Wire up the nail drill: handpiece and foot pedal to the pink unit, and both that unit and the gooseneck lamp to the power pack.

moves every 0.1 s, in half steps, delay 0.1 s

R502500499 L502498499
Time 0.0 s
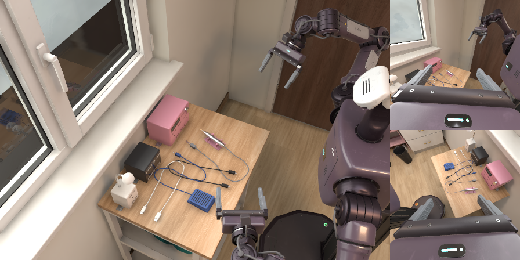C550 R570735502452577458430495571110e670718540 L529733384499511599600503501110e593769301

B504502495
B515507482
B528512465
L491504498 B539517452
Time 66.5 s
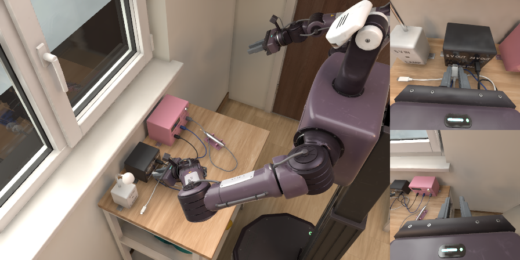C550 R554745560421557523528500596022e674675519 L457816450431564534544500590016e500719366

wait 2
L500500500
L495500503502500499500
L492498502
L492498502
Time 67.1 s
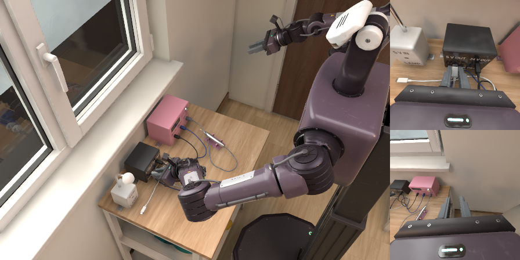C550 R554745560421557524528500596022e674675519 L456816451431564534544499590016e500719366

L492498502
L492500502
L490498503
L490498503
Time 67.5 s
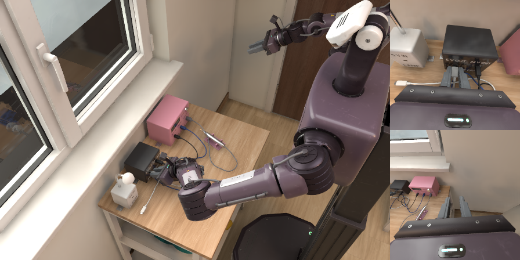C550 R554745560421557523528500596022e674675519 L454816452431564534544499590016e500719367

L487498505
L483498507
L481498506
L479498507
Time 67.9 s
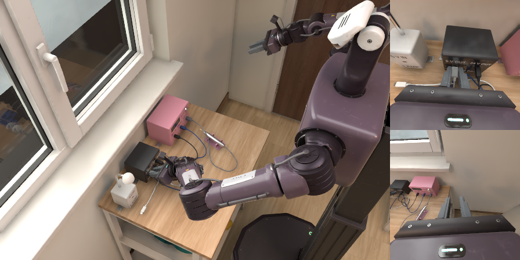C550 R554745560421557523528500596022e674675520 L453816452432565534544500590016e500720367

L479498507
L486498503
L492498502
L496498500
L501498497
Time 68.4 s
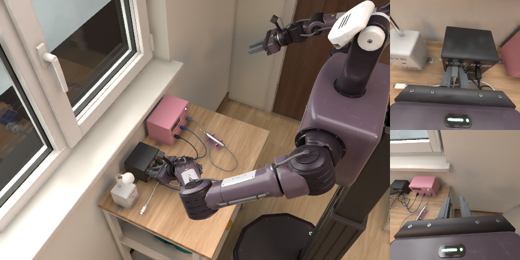C550 R554745560421557524528500596022e674675520 L452816453432565534544499590016e501720368

L503498496
hold
hold
hold
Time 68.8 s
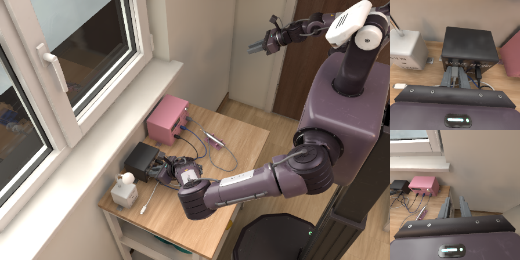C550 R554745561421557524528500596022e674675519 L452816453431564534544499590016e500719367

hold
hold
L503498496500500500510
hold
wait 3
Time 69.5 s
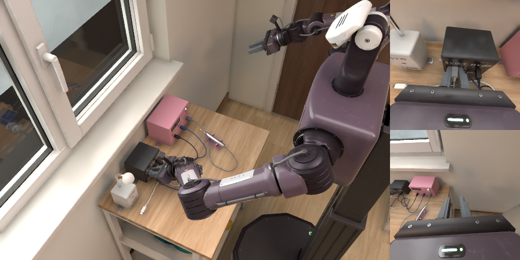C550 R554745561421557523528500596022e674675519 L452816453432564534544499590016e500719367

hold
hold
hold
L502498499
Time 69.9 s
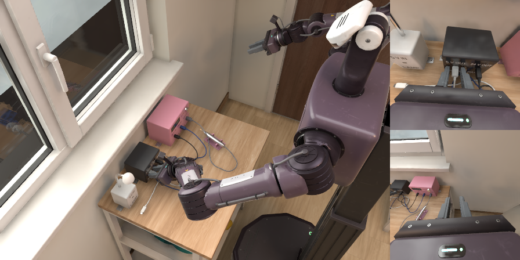C550 R554745560421557523528500596022e674675519 L453816452431564534544499590026e500719367

hold
hold
L504492495
L510484492500498500500
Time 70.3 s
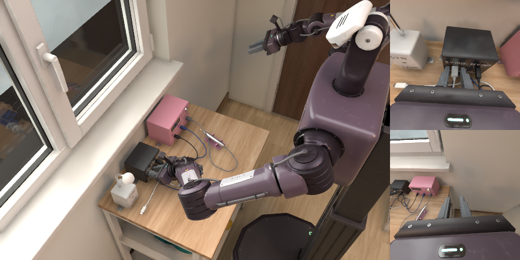C550 R554745560421557523528500596022e674675519 L453816452431564534544499590026e500719367

L514472488500494500500
L517466481501488502523
L514470472501480502500
L509478463499472503500
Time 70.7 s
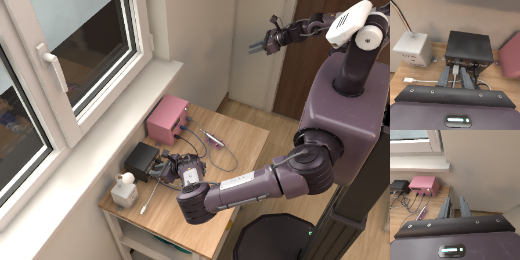C550 R554745560421557523528500596022e674675519 L456810450429564529538499593026e500717364

L505486459500468504500
L500494454502466504500
L496500452502466504500
L492504452500466504500
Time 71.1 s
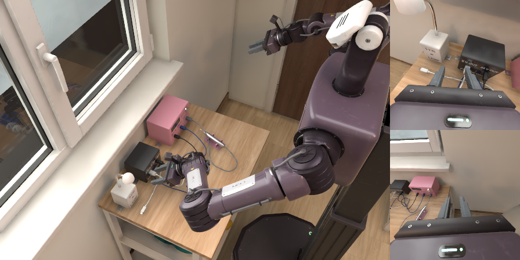C550 R554745560421557523528500596022e674675519 L457807440423562511514499599049e502721360

L490506453499466503500
L492508456499466503500
L491512455498466505500
L492514456500466504500
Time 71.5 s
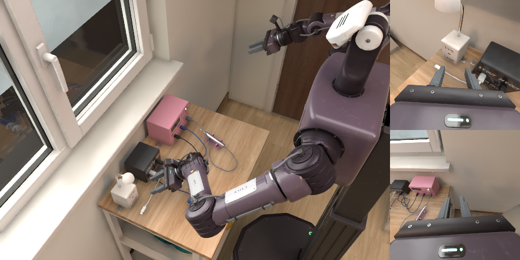C550 R554745560421557523528500596022e674675519 L454809431421560490488500599049e506727359

L490514457499466503500
L489518460499468503500
L488520466499468503500
L488520470499470503500
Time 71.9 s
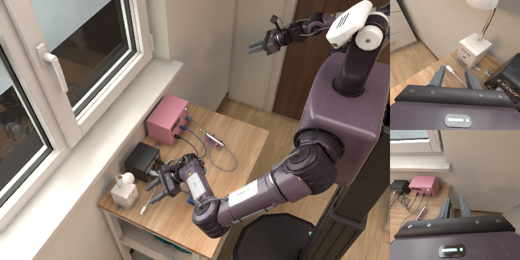C550 R554745560421557524528500596022e674675519 L452813422424558470463500593049e510734362

L493516479499478503500
L497510486499486503500
L498504492
L501500497500498500500
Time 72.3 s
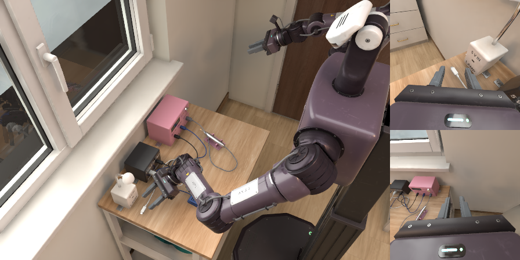C550 R554745560421557523528500596022e674675519 L450817418429557458449500586049e513738367

hold
L501500497
hold
hold
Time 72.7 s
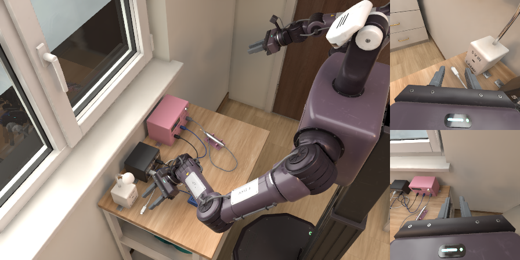C550 R554745560421557524528500596022e674675519 L450817418429557458449500586049e513739368

hold
L497506495500500500490
L492516493
L488524491
L484528488
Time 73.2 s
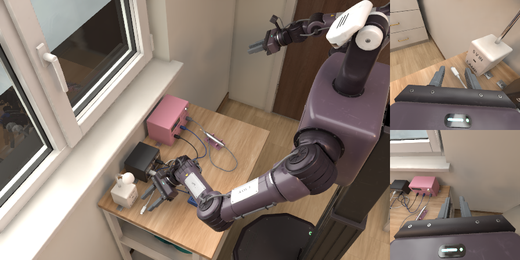C550 R554745560421557524528500596022e674675519 L448819417429557458449500586045e513739369

L484526488
L488520491
L494514494
L497508495
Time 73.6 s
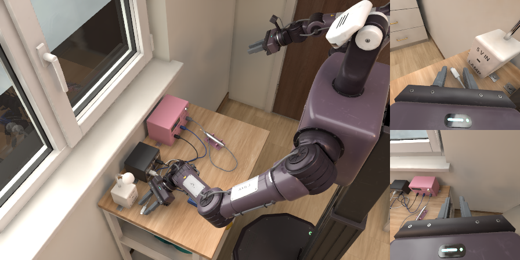C550 R554745560421557523528500596022e674675519 L445825415429557458449500586039e514739372

L500504496500498500500
L501500497
hold
L501498497500500500461
hold
